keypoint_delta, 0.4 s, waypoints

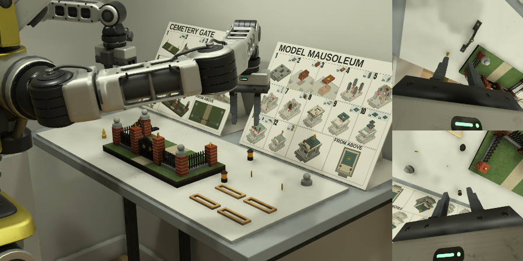R 103 481 1433, -1 100 0, -97 -1 24, 42. L -233 467 1694, 0 100 0, 83 0 -56, 42. Base. Camera 618, -1 33 94, 100 3 0

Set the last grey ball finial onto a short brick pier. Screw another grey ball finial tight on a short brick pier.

R551510458502499531502500470 L528502480511500537489500467 B500500500
